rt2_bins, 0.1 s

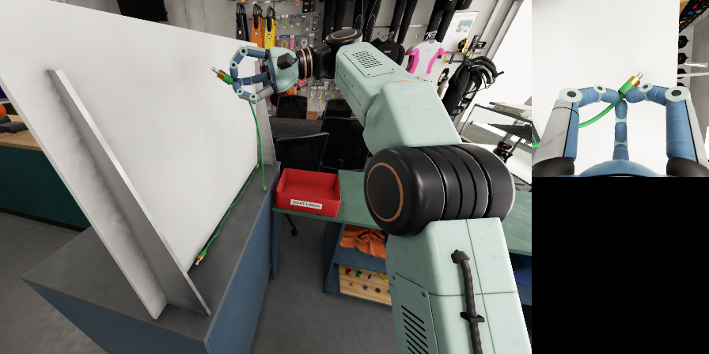R 561 110 513, 25 94 -22, 69 -1 73, 9, tips 0 -11 133, 14 8 130, -8 6 133. Base. Head -17 32. Camera 68 183 562, 81 -25 -53, -30 -95 0

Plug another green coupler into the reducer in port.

0 125 125 140 137 128 125 255 128 128 128 128 128 128 128 128 128 128 128 128 128 128
